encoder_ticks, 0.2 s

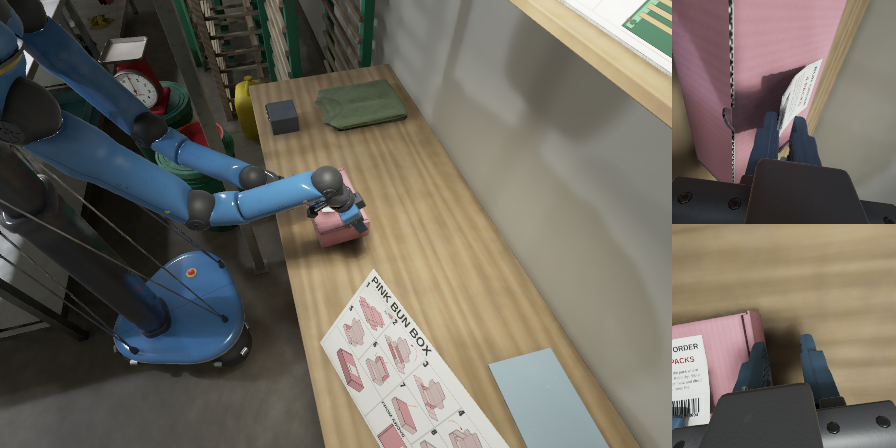R joints 21 28 79 5 -83 -11, 650 -421 145, 40 -7 -91, -17 -99 0, 32. L joints -49 33 47 -41 -34 148, 603 -260 103, 77 -32 -55, 55 -10 83, 14. Torso joints 755. Base. Camera 306 -927 970, 28 52 -81, 88 -48 -1
2292,2364,2941,2101,1105,1920,32,1490,2425,2587,1577,1658,3734,14,755,0,0,2048

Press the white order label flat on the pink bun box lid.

2292,2363,2945,2101,1104,1921,32,1485,2364,2719,1631,1599,3666,50,755,0,0,2048
